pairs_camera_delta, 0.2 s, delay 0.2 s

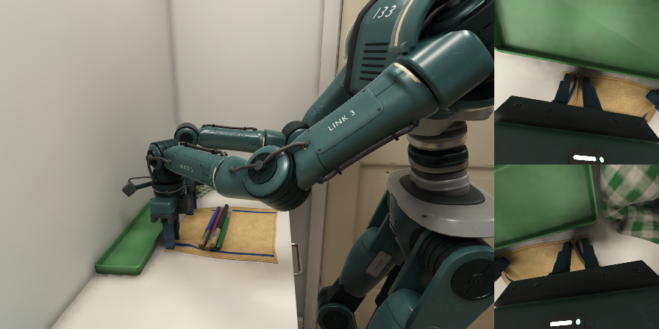R -157 123 933, 0 95 32, 12 -32 94, 22. L -174 176 773, 0 95 32, 12 -31 94, 23. Base. Camera 1208, 0 -95 -32

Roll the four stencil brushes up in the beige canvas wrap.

R: position x=-1 y=+4 z=-2 rotation rx=+0.1 ry=+0.2 rz=-0.6 grip=-14 | L: position x=+0 y=+3 z=+3 rotation rx=-0.1 ry=+0.2 rz=-0.4 grip=-14 | base forward=+0 left=+0 turn_left=+0.0
